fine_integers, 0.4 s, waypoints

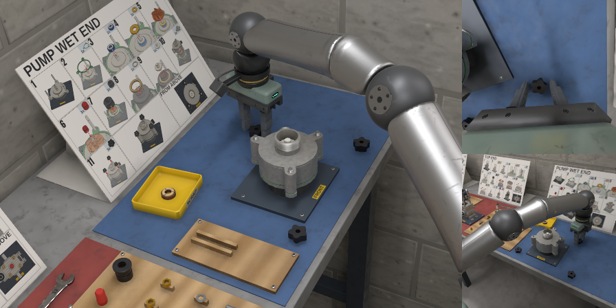R 633 -354 884, 0 0 -100, 97 -24 0, 44. Camera 71 607 1714, 43 -65 -62, -87 -49 -8
63257,-35406,88437,24694,19356,-18,4398

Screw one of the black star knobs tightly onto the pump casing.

63198,-35485,88357,24780,19415,71,398
